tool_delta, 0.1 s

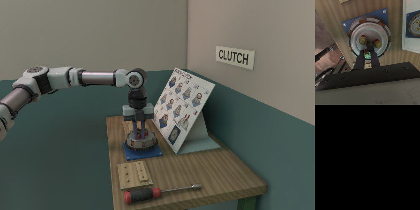R -77 391 822, 0 100 0, 98 0 20, 17. Base. Camera 464, -1 31 95, 100 2 0

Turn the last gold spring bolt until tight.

R501499517500500550483 B500500500
